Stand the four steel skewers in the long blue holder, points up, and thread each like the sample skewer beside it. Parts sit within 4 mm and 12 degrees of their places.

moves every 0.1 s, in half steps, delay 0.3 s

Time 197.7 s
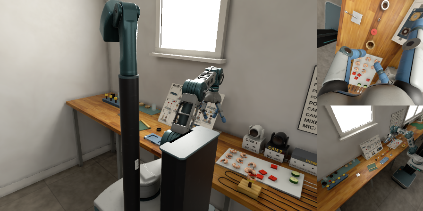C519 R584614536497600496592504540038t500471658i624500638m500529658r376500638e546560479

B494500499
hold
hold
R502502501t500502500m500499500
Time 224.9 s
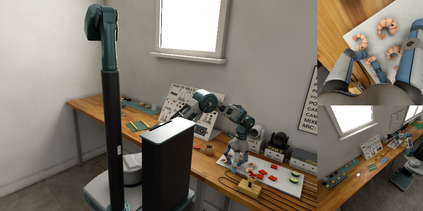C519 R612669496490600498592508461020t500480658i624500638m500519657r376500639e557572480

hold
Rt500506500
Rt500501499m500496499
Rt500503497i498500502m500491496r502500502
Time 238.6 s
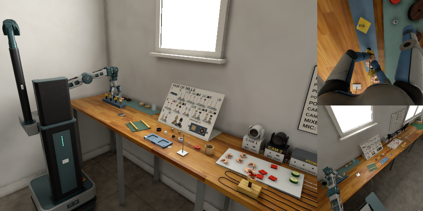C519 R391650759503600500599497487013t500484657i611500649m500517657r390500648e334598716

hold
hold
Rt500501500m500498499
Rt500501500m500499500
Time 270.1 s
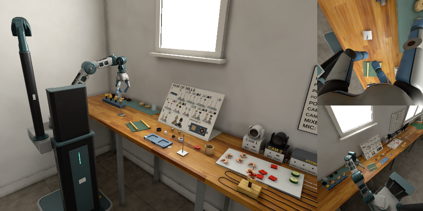C519 R430615674501600504597500474020t500480658i624500638m500519657r376500638e372562642

B426500502
B426500502
B425500502
B424499503
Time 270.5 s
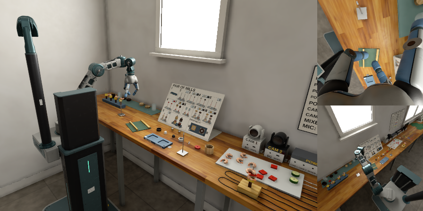C519 R452615652501600504597500475020t500480658i624500638m500519657r376500638e394562620

B424499503
B424500501
B424500499
B424500501
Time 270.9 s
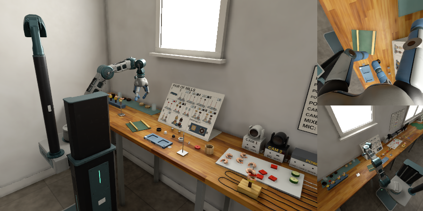C519 R474615630501600504597500476020t500480658i624500638m500519657r376500638e416562597

B424500502
B425500502
B426500503
B427500503
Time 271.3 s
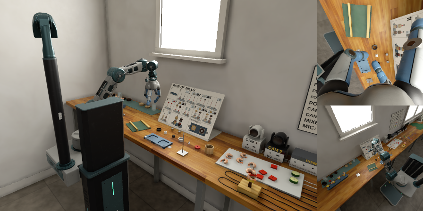C519 R500615604501600504597500476020t500480658i624500638m500519657r376500638e440562573

B428500503
B429500502
B431500502
B433500502
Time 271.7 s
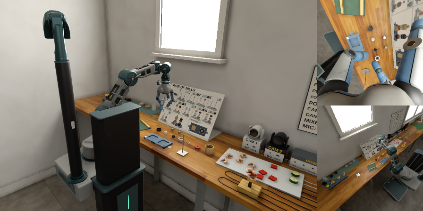C519 R520615585501600504597500477020t500480658i624500638m500519657r376500638e463562551

B434499502
B436499502
B439500501
B441500499
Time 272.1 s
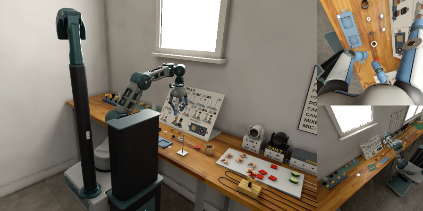C519 R543615562501600504597500478020t500480658i624500638m500519657r376500638e483562531

B443500501
B446500501
B448500501
B451500502
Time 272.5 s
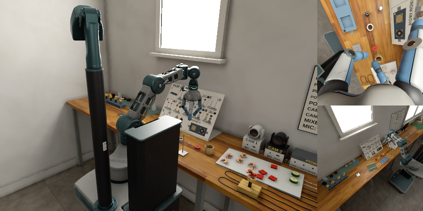C519 R559615547501600504598500478020t500480658i624500638m500519657r376500638e502562513

B454500502
B457500501
B460500501
B464500501
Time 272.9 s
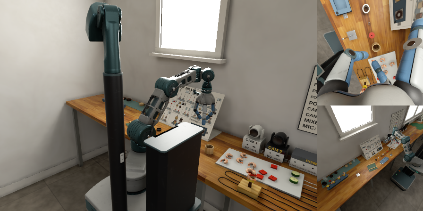C519 R577615530501600504598500478020t500480658i624500638m500519657r376500638e517562498

B467500501
B470500501
B474500501
B477500501
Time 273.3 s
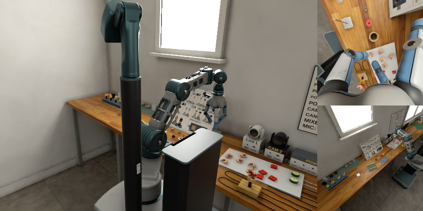C519 R587615520501600504598500479020t500480658i624500638m500519657r376500638e529562487

R497500501 B481500500
B485500500
B488500500
B491500500
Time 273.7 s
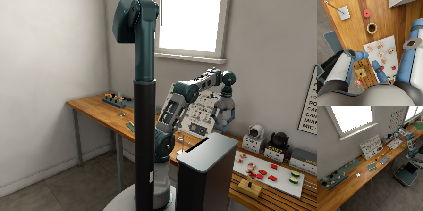C519 R595615513501600504598500479020t500480658i624500638m500519657r376500638e536562480

hold
hold
hold
hold
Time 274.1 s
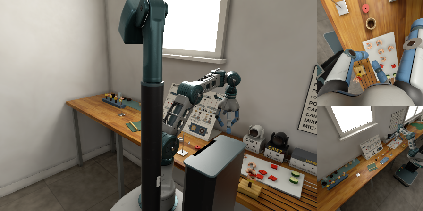C519 R599615510501600504598500479020t500480658i624500638m500519657r376500638e539562478

hold
R501522496501506498500
R504546493501514498500
R507576490499520496500
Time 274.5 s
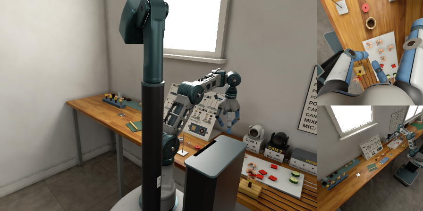C519 R598615510501600504598500479020t500480658i624500638m500519657r376500638e539562478

R511596485497526495500
R510610480497530495500
R510610480498530493500e495612509
R510602480498528493500e490606499
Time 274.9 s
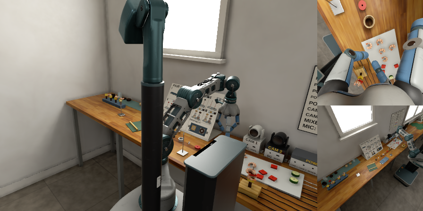C519 R600626508503600504595498468020t500480658i624500638m500519657r376500638e539576484

R507588483497526495500
R508570488499520496500e493574496
R507556492499516496500
R502538492499510497500
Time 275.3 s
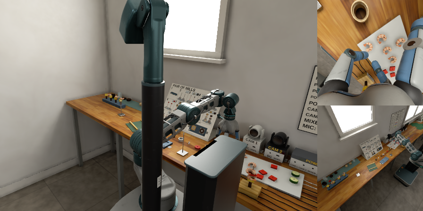C519 R602650504508600501585494447020t500480658i624500638m500519657r376500638e539598485

R502524494499506497500
R503512499
R500504500500502500500
hold
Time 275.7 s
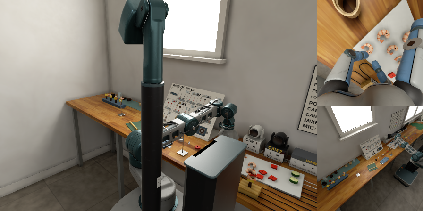C519 R603658502509600500580492441020t500480658i624500638m500519657r376500638e538607484

hold
hold
R500516500
R500534500
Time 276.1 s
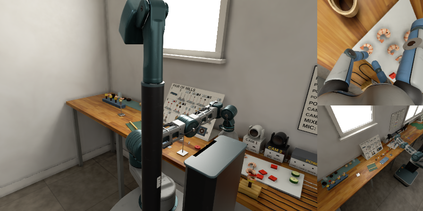C519 R603660502510600500579492440020t500480658i624500638m500519657r376500638e538607484

R500542500500502500500
R500536500
R500528500
R500520500e495520490
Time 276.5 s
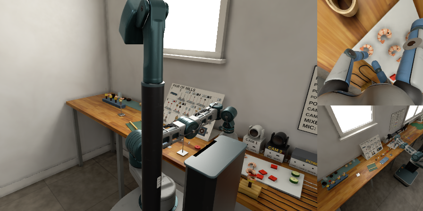C519 R603664502509600500579492439020t500480658i624500638m500519657r376500638e538612484

hold
hold
hold
hold
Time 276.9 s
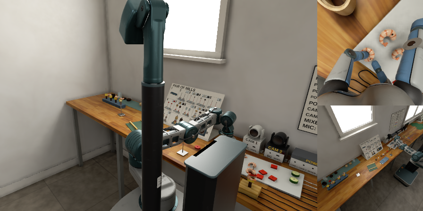C519 R603669502509600500579492439020t500481658i624500638m500519657r376500638e538617483

hold
Rm500495500
hold
Rm500495500
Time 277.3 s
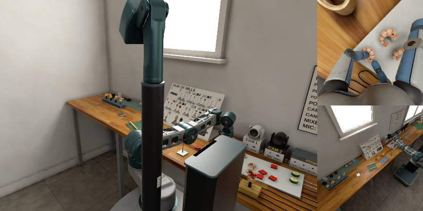C519 R603669502510600500579492439020t500481658i624500638m500519657r376500638e538617483

Rt500502499m500499499
Rt500505498i497500503m500495497r502500502
Rt500506497i493500506m500494496r505500504
R500500500t500504498m500494497r507500506
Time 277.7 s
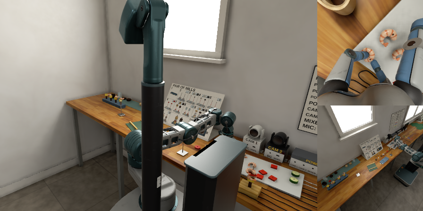C519 R603669502510600500579492439016t500481658i624500638m500515658r376500638e538617483

Ri493500505r507500505
Ri493500505r506500505
Ri493500505r506500505
Ri493500505r505500504
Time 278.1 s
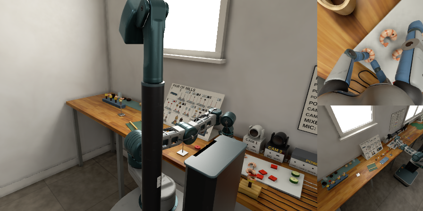C519 R603669502510600500579492439013t500483657i617500644m500515657r382500643e538617483

Rt500504499i493500505m500494497r507500505
Ri494500504r507500505
R500496500r507500504
R502476501501502504500
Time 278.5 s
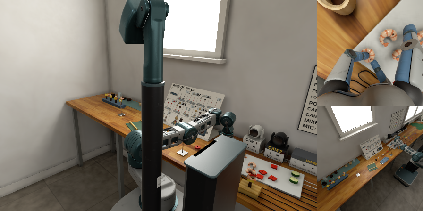C519 R603669502510600500579492439013t500483657i609500650m500515657r389500648e537617483

R501452503501502509500
R500422506500498513500t500504498r503500501
R497402516500494513500
R495390528500486508500
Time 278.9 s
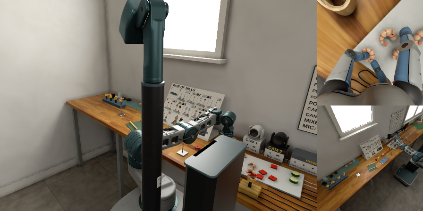C519 R603666502508600500578494438013t500483657i605500652m500515657r395500652e539611484

R495392536499480502500
R491392541501478498500
R491394543501480496500
R493402542501480496500
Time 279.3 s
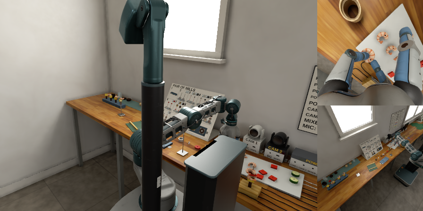C519 R603646507501600500583499444013t500483657i605500652m500515657r398500653e541587485

R494414538501482496500
R497430530503486499500
R497444524502490501500
R499460516502492501500
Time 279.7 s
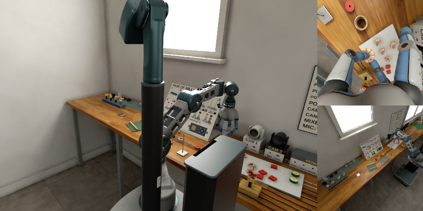C519 R601625515504600500590496457013t500483657i605500652m500515657r398500653e540568483

R499474510
R498484508502498501500
hold
hold
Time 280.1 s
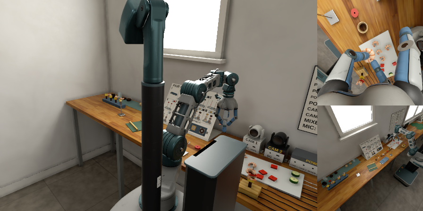C519 R601615519505600501593496463013t500483657i605500652m500515657r398500653e544559476

hold
hold
hold
hold
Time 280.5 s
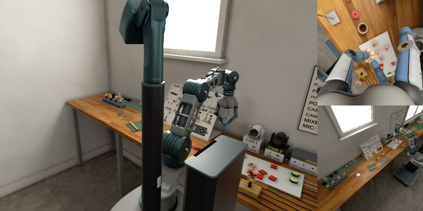C519 R600614520505600502593496463013t500483657i605500652m500515657r398500653e544558475

B502500500
B505500500
B508500500
B512500500
B516500499
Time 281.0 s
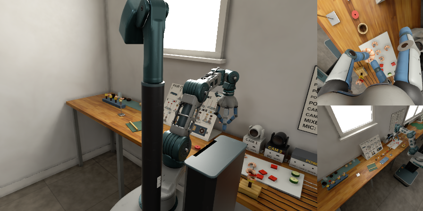C519 R600614520504600502593496463013t500483657i605500652m500515657r398500653e544559476

B520500499
B523500499
B526500499
B530500499
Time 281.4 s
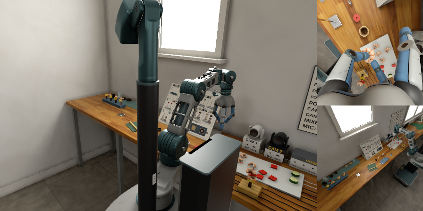C519 R596614524504600502593496463013t500483657i605500652m500515657r398500653e539559480

B533500499
B536500499
B540500499
B543500499
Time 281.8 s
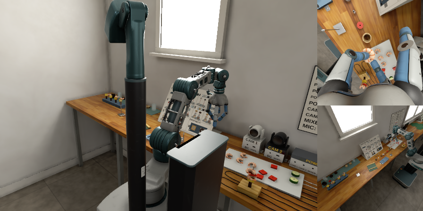C519 R587614532504600502593496463013t500483657i605500652m500515657r398500653e530559489

B545500499
B548500498
B551500498
B554500498
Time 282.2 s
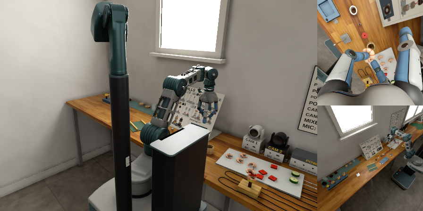C519 R573614546504600502593496463013t500483657i605500652m500515657r398500653e517559501

B557500498
B559500498
B561500498
B563500498
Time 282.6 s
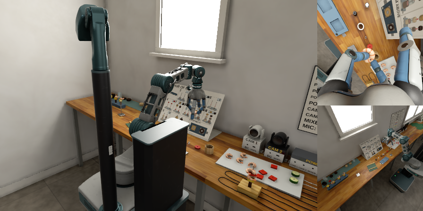C519 R559614559504600502593496462013t500483657i605500652m500515657r398500653e500559517

B565500498
B567500498
B568500498
B570500498
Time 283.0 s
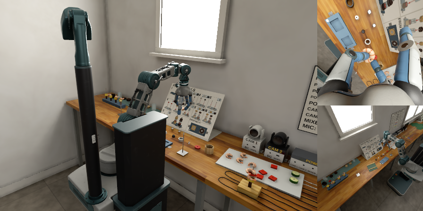C519 R538614580505600502592496462013t500483657i605500652m500515657r398500653e481559536

B572500498
B573500497
B573500497
B574500497
